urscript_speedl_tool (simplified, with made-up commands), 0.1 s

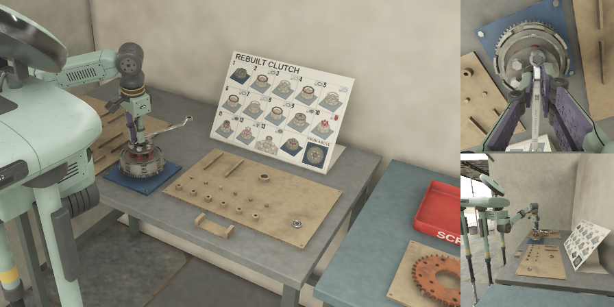R -245 732 1253, 1 99 11, -63 -8 77, 10. Base. Camera 856, 1 53 85, 100 -3 0

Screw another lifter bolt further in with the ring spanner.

speedl(in_tool([-0.001, 0.003, -0.040, 0.00, -0.05, -0.14]), a=5)
rq_move(255)
set_base([0.000, 0.000, 0.00])
